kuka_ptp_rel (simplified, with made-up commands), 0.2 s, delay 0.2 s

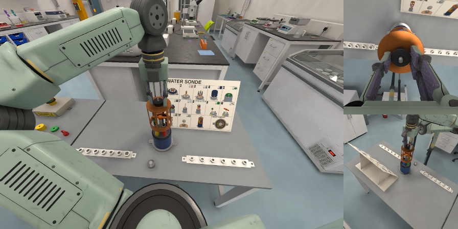R joints -58 117 61 111 53 104 -52, 590 -54 308, 0 0 -100, -23 -97 1, 38. Torso joints 609. Base. Camera 235 -20 581, 68 -17 -71, -24 -97 0

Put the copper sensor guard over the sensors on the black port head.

PTP_REL {A1 -0.16, A2 -0.91, A3 1.31, A4 1.59, A5 1.20, A6 -1.34, A7 -0.38}
GRIP(0.0)
